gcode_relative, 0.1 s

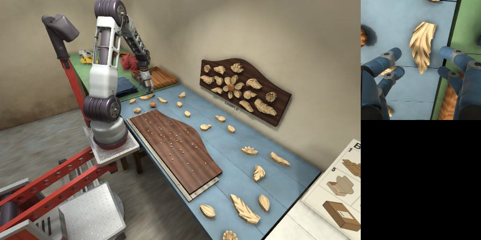R 677 335 78, 0 0 -100, -9 100 0, 58, tips 18 -37 147, 18 37 147, -18 37 147, -18 -37 147. Base. Camera 203 -753 669, 47 64 -60, 81 -58 1

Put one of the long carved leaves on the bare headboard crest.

G91 G1 X0.5 Y0.3 Z-2.1 A0.0 B0.0 C0.0 S58.8
